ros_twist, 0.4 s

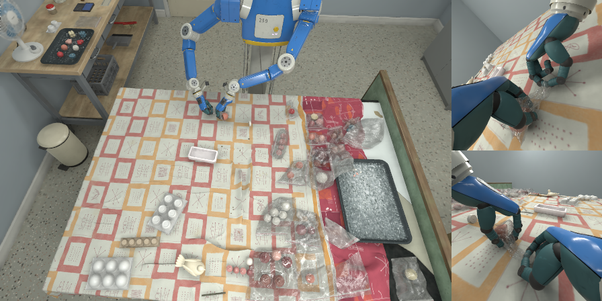R 427 -321 757, -1 62 -78, 100 1 0, 0, tips 18 39 106, 19 51 109, 7 45 63. L 453 -259 771, -1 0 -100, -77 64 0, 12, tips 17 -35 124, 21 -60 125, 4 -62 125. Base. Camera 1497 -142 2072, -51 -4 -86, -7 100 -1

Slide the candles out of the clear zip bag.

right_twist: {linear: {x: -0.018, y: -0.023, z: 0.003}, angular: {x: 0.00, y: 0.00, z: 0.00}}
right_gripper: {position: 0.000}
right_thumb: {thumb_x: 0.000, thumb_y: 0.000, thumb_z: 0.000}
right_index: {index_x: 0.000, index_y: 0.000, index_z: 0.000}
right_middle: {middle_x: 0.000, middle_y: 0.000, middle_z: 0.000}
left_twist: {linear: {x: 0.001, y: 0.001, z: 0.000}, angular: {x: 0.00, y: 0.00, z: 0.00}}
left_gripper: {position: 0.011}
left_thumb: {thumb_x: 0.000, thumb_y: 0.000, thumb_z: 0.000}
left_index: {index_x: 0.000, index_y: 0.000, index_z: 0.000}
left_middle: {middle_x: 0.000, middle_y: 0.000, middle_z: 0.000}
cmd_vel: {linear: {x: 0.000, y: 0.000}, angular: {z: 0.000}}
